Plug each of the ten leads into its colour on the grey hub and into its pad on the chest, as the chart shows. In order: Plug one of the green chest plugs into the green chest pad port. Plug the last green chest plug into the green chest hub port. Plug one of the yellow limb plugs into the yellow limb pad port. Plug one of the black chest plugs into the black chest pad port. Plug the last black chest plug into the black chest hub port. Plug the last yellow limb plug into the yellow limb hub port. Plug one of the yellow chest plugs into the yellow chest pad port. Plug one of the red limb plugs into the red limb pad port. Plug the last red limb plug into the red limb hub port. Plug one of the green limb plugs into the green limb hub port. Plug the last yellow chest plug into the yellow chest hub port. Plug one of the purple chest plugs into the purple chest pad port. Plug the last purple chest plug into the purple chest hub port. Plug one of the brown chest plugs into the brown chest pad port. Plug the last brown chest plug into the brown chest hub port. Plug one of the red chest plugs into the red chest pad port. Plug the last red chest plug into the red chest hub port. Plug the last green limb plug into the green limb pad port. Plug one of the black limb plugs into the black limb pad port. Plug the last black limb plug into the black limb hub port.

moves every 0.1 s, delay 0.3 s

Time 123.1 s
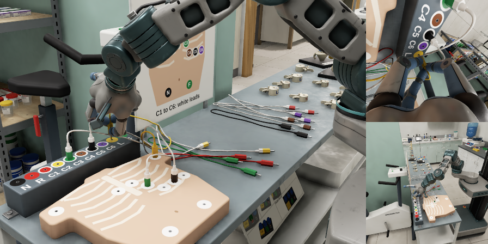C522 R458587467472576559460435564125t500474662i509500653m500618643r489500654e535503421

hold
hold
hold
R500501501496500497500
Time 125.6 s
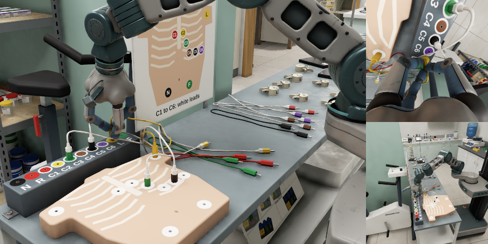C522 R457590467490595528452471582124t500475661i509500653m500618643r489500654e529505431

Rt500489498i507500500
Rt500487499i505500503r498500501
Ri500500502r500500502
Rt500495500i496500501r503500502
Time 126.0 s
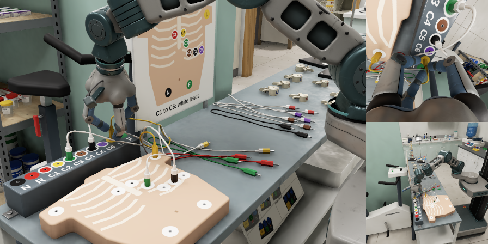C522 R458590467490595528452471583135t500464659i516500652m500618643r482500654e529505431

Ri497500502r502500502
Rr501500502
hold
Ri501500502
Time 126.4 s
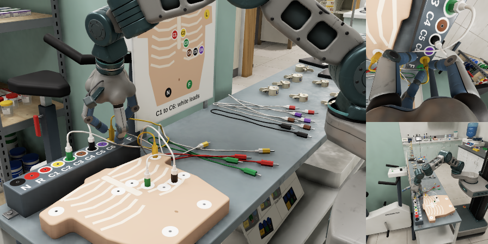C522 R458590467490595528452471583146t500453658i517500654m500618643r482500656e529505431

hold
Ri501500501m500493505
Rm500486510
Rm500486509
Rm500487508
Rm500491504
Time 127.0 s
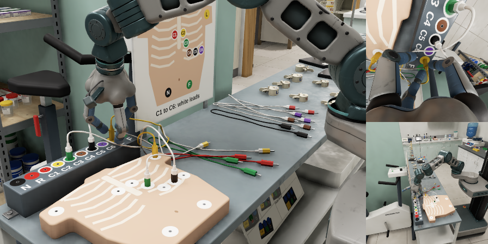C522 R458590467490595528452471582144t500453658i517500657m500616645r482500658e529505431

Rm500492503
Rm500494502
Rm500493502
Rm500493502
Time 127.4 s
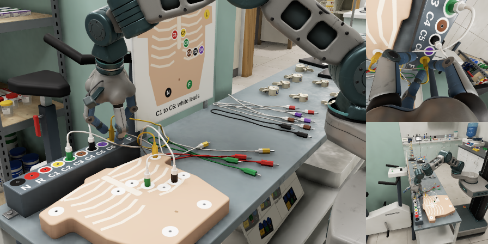C522 R458590467490595528452471582129t500453658i517500657m500601654r482500658e529505431

Rm500493502
Rm500493502
hold
hold
